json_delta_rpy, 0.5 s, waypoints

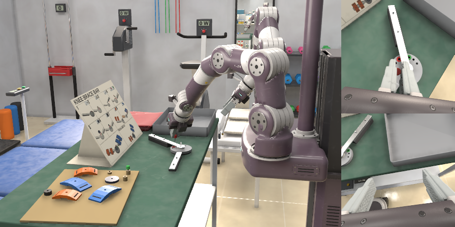R 251 -443 134, 64 -1 -77, 0 -100 0, 94. L 435 -186 90, 33 -54 -77, -86 -52 0, 12. Base. Camera 89 1379 614, 22 -94 -26, -98 -22 -2

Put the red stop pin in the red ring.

{"right": {"position": {"x": -0.1, "y": 0.2, "z": 0.0}}, "left": {"position": {"x": -3.2, "y": -8.4, "z": -0.5}, "rotation": {"roll": -0.4, "pitch": -0.1, "yaw": -0.2}, "grip": 0.08}, "base": {"forward": -0.1, "left": 0.0, "turn_left": 0.0}}
